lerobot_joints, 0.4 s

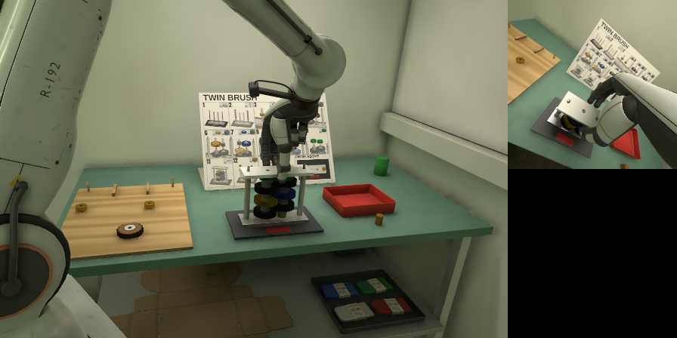R joints 1 18 100 27 57 -97, 646 116 152, 0 0 -100, 55 83 0, 63, tips 21 24 177, 34 109 178, 9 109 178, -14 60 81, -31 59 73. Torso joints 470. Base. Camera 8 -399 459, 69 63 -36, 69 -72 5
{"j1.pos": 0.8, "j2.pos": 17.6, "j3.pos": 99.6, "j4.pos": 27.1, "j5.pos": 57.1, "j6.pos": -97.2, "grip.pos": 46, "thumb_x.pos": 21.2, "thumb_y.pos": 24.3, "thumb_z.pos": 176.5, "index_x.pos": 33.9, "index_y.pos": 108.5, "index_z.pos": 178.2, "middle_x.pos": 9.2, "middle_y.pos": 109.0, "middle_z.pos": 177.7, "ring_x.pos": -13.9, "ring_y.pos": 60.3, "ring_z.pos": 80.6, "little_x.pos": -31.4, "little_y.pos": 58.9, "little_z.pos": 73.1, "t1.pos": 470.5, "forward.pos": 0.0, "left.pos": 0.0, "turn_left.pos": 0.0}

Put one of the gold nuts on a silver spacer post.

{"j1.pos": 0.7, "j2.pos": 16.5, "j3.pos": 98.7, "j4.pos": 25.5, "j5.pos": 58.9, "j6.pos": -95.8, "grip.pos": 35, "thumb_x.pos": 21.1, "thumb_y.pos": 29.5, "thumb_z.pos": 176.5, "index_x.pos": 33.9, "index_y.pos": 103.2, "index_z.pos": 178.2, "middle_x.pos": 9.2, "middle_y.pos": 103.4, "middle_z.pos": 177.7, "ring_x.pos": -13.8, "ring_y.pos": 57.2, "ring_z.pos": 93.7, "little_x.pos": -30.2, "little_y.pos": 55.0, "little_z.pos": 85.0, "t1.pos": 470.5, "forward.pos": 0.1, "left.pos": 0.1, "turn_left.pos": 0.0}
